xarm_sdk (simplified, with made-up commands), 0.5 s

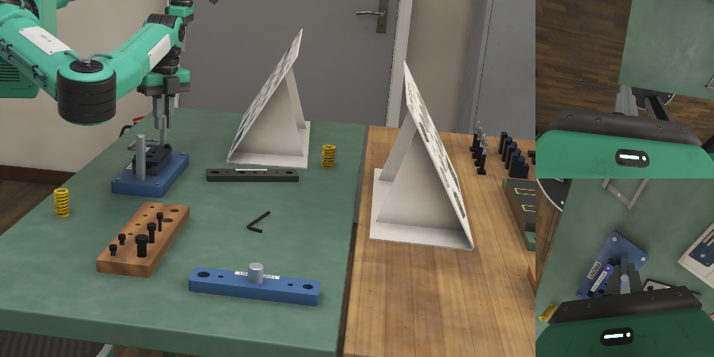R 416 -254 103, 0 1 -100, 89 46 0, 15. L 481 263 182, 0 0 -100, -30 -96 0, 0. Base. Camera 363 -1947 582, 16 93 -34, 99 -16 5
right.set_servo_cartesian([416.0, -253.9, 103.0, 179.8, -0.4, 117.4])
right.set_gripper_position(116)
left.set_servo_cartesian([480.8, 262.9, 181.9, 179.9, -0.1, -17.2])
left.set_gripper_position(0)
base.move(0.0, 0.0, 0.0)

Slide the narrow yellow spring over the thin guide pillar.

right.set_servo_cartesian([415.9, -254.4, 104.4, 180.1, 0.0, 117.4])
right.set_gripper_position(232)
left.set_servo_cartesian([480.9, 262.8, 181.8, 179.9, -0.1, -17.2])
